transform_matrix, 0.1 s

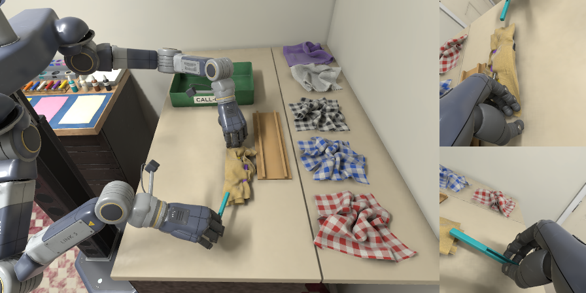R 533 -306 46, 40 15 -90, 91 -22 36, 4, tips 17 38 124, 23 57 126, 3 56 126, -12 49 120, -28 51 109. L 563 28 17, -2 8 -100, -34 94 8, 13, tips 15 -33 124, 21 -61 125, 4 -61 125, -12 -62 122, -27 -64 109. Base. Camera 602 -637 641, -7 71 -70, 100 4 -7
right matrix: 0.141 0.906 0.399 0.533 0.965 -0.216 0.149 -0.306 0.222 0.364 -0.905 0.046; gripper: 0.004; thumb: 0.017 0.038 0.124; index: 0.023 0.057 0.126; middle: 0.003 0.056 0.126; ring: -0.012 0.049 0.120; little: -0.028 0.051 0.109
left matrix: -0.941 -0.338 -0.024 0.563 -0.339 0.937 0.079 0.028 -0.005 0.083 -0.997 0.017; gripper: 0.013; thumb: 0.015 -0.033 0.124; index: 0.021 -0.061 0.125; middle: 0.004 -0.061 0.125; ring: -0.012 -0.062 0.122; little: -0.027 -0.064 0.109
base: 0.000 0.000 0.000

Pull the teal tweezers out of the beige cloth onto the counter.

right matrix: 0.099 0.942 0.321 0.546 0.968 -0.166 0.187 -0.321 0.230 0.292 -0.928 0.048; gripper: 0.000; thumb: 0.018 0.066 0.111; index: 0.020 0.040 0.119; middle: 0.004 0.046 0.121; ring: -0.012 0.047 0.120
left matrix: -0.941 -0.338 -0.027 0.563 -0.339 0.937 0.087 0.029 -0.004 0.091 -0.996 0.012; gripper: 0.015; thumb: 0.015 -0.032 0.124; index: 0.021 -0.065 0.126; little: -0.027 -0.063 0.109
